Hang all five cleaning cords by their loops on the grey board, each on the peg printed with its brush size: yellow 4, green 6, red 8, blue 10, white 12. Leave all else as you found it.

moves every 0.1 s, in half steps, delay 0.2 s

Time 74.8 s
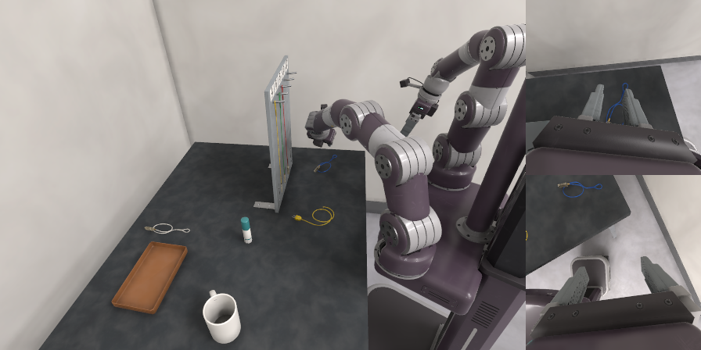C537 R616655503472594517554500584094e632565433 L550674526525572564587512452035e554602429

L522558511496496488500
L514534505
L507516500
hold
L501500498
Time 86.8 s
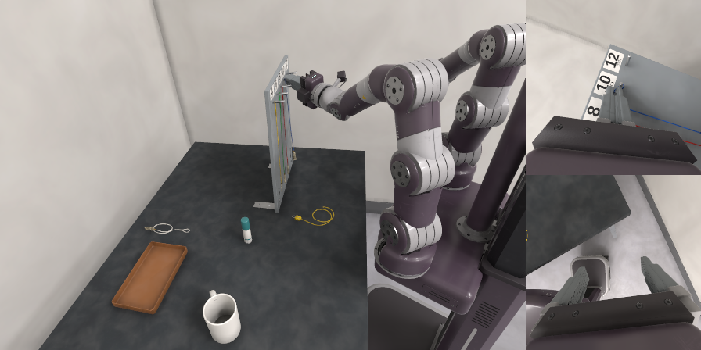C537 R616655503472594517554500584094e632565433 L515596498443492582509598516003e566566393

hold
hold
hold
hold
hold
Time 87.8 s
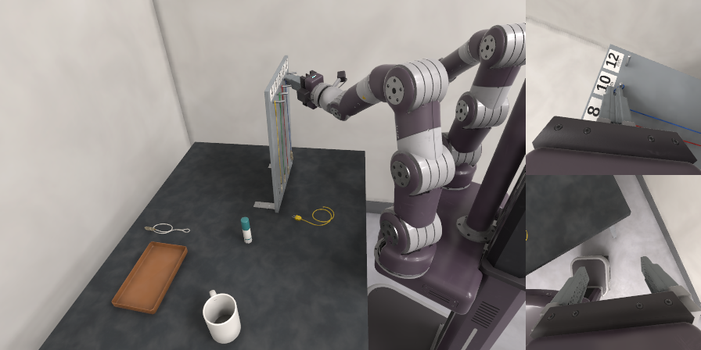C537 R616655503472594517554500584094e632565433 L515596498443492582509598516003e566566393

hold
hold
hold
hold
hold
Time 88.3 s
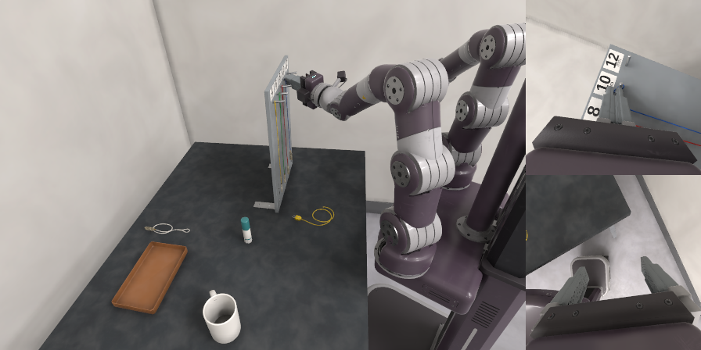C537 R616655503472594517554500584094e632565433 L515596498443492582509598516003e566566393

hold
hold
hold
hold
hold
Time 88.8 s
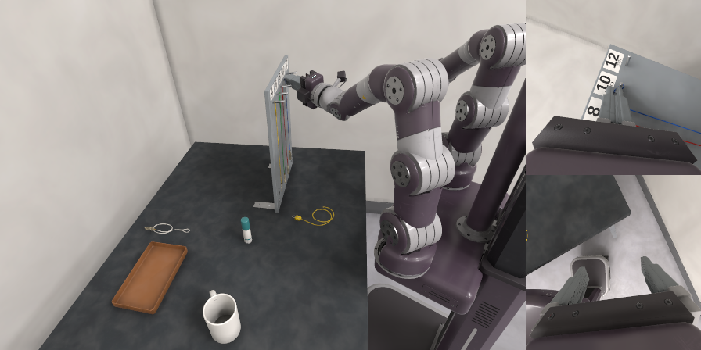C537 R616655503472594517554500584094e632565433 L515596498443492582509598516003e566566393

L501498498500500500511
hold
hold
hold
L498502499
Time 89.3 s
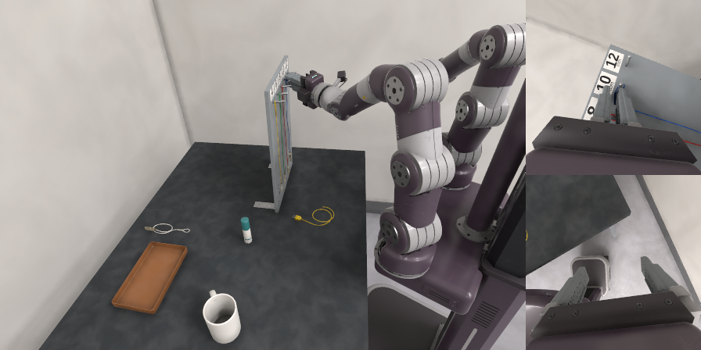C537 R616655503472594517554500584094e632565433 L515596498443492582509598516014e566566393

L500512500
L503524502
L507538507
L511546512
L527542510
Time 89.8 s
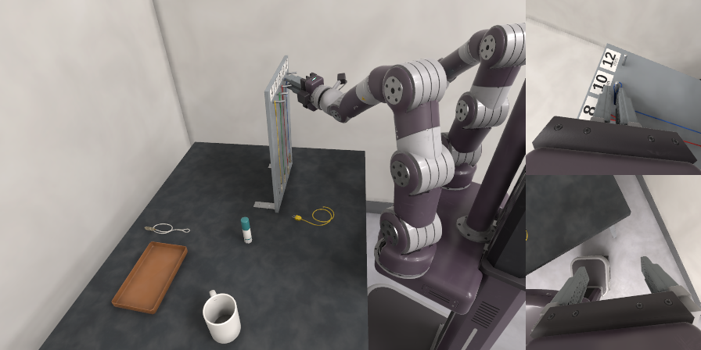C537 R616655503472594517554500584094e632565433 L515597498443492582509598516014e566567395

L544532500
L554532475494500498500
L552538451485498497500
L530558440473496496500
L504580439466494493522
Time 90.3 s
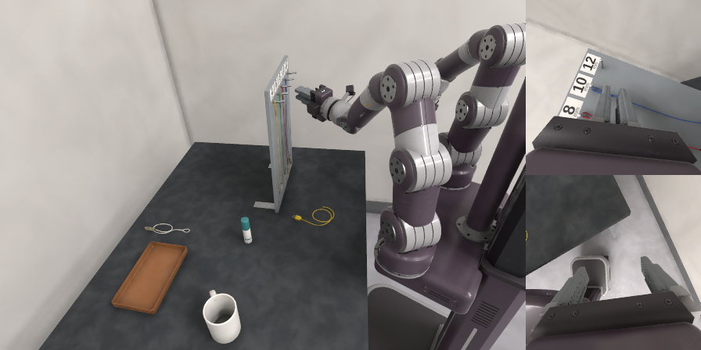C537 R616655503472594517554500584094e632565433 L522608500443493582510598515014e567568399

L491590440463492491500
L489592439461490490500
L489588436461490490500
L487584435461492490500
L483578434461492490500
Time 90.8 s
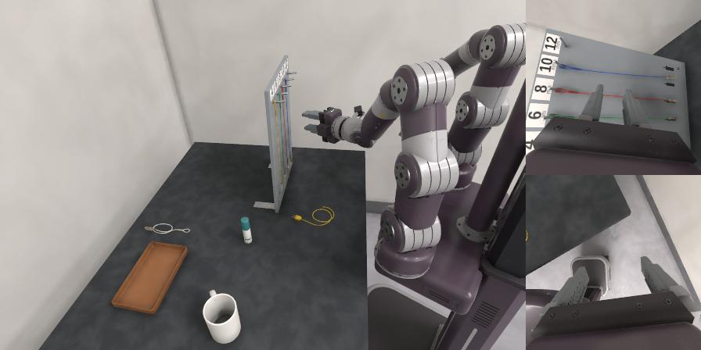C537 R616655503472594517554500584094e632565433 L526629483439520576515598487036e569567392

L478574433461492490500
L474568433459496488500
L472564432460498487500
L467558428462500485500e492500484
L464552426463502483500e490500483
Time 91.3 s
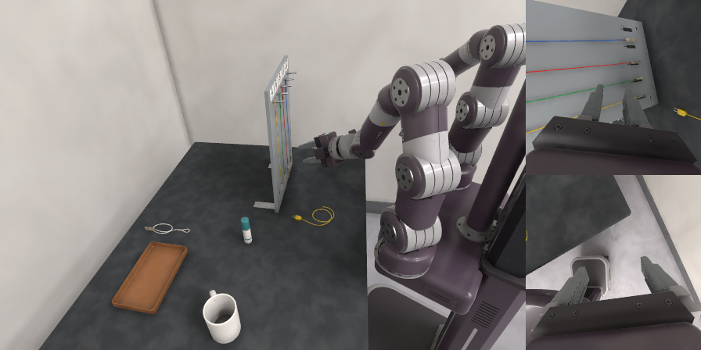C537 R616655503472594517554500584094e632565433 L522647468437546562523588458036e568566390

L459544427465508483500e487498484
L453536428469512481500e481496489
Re500496503 L440524433475520480500e483508483
Re500496503 L426514435479524481500e482526480
Re498498499 L411504442486526485500e471534489
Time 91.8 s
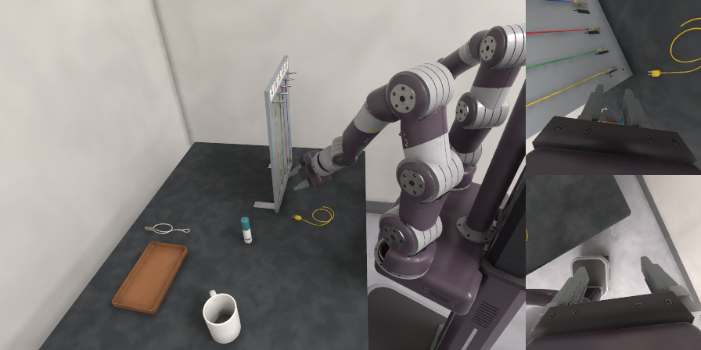C537 R616655503472594517553500584094e632565433 L512661450447572545530566431036e565566386

L400492459494526491500e445522505
L391488474498526496500e422514516
L387490486499524502500
L385494493498520503500
L384496494497518505500
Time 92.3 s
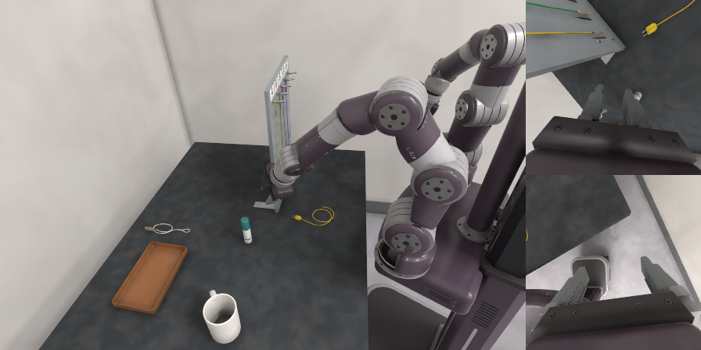C537 R616655503472594517553500584094e632565434 L487662436469584545519552417036e554572385

L385502497495518507500
L385510500494518508500
L386518505491518509500
L387524511488516511500
L390534518484516513500
